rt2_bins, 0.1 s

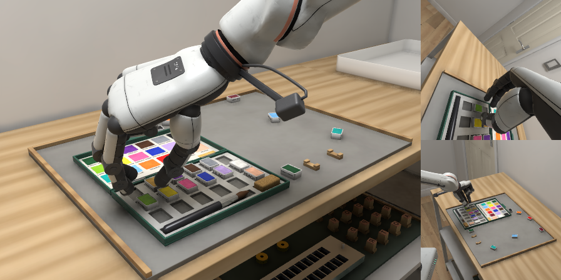R 339 459 59, 34 15 -93, -8 99 13, 25, tips 22 39 177, 34 89 178, 9 82 177, -14 59 84, -31 58 76. Base. Camera -175 458 339, 90 -17 -41, -19 -98 -1

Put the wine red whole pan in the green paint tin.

0 128 128 128 128 128 128 212 128 130 128 128 128 128 128 129 129 128 128 128 128 127 130 128 128 128
